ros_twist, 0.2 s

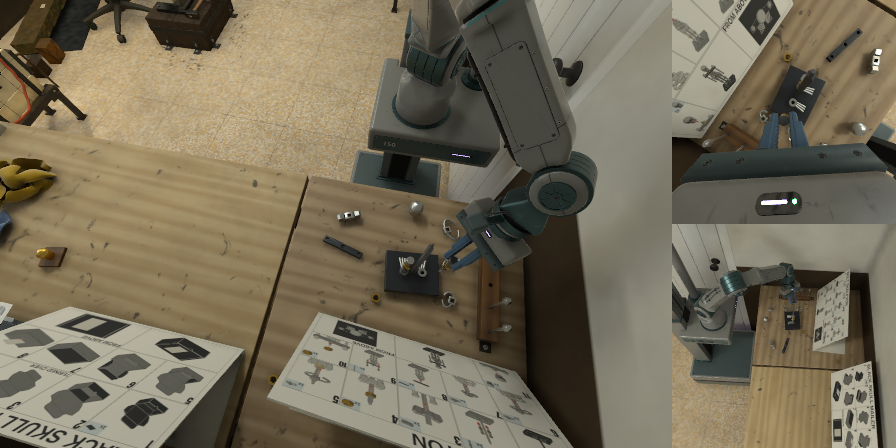R 535 90 965, 23 -31 -92, -80 -59 0, 14. Base. Camera 760 -78 1526, -40 -11 -91, -21 98 -2

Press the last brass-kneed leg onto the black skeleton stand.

twist: {linear: {x: 0.002, y: -0.084, z: -0.008}, angular: {x: 0.00, y: -0.01, z: -0.68}}
gripper: {position: 0.000}
cmd_vel: {linear: {x: 0.000, y: 0.000}, angular: {z: 0.00}}
